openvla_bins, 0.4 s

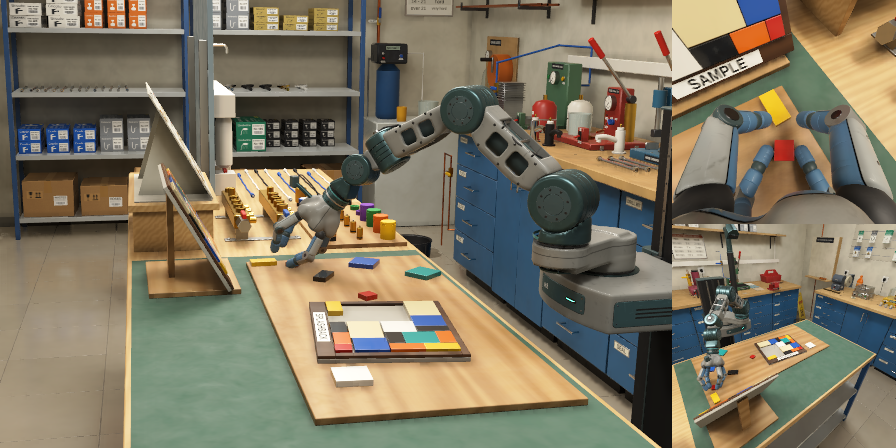R -109 63 2119, -63 70 34, 71 35 61, 51, tips 0 -35 157, 35 0 158, 0 35 157, -34 0 157. Base. Camera 563, 1 -98 -22

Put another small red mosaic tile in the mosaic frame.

128 130 128 128 128 128 65 128 128 128 127 128 128 128 126 128 129 128 128 128 128 128
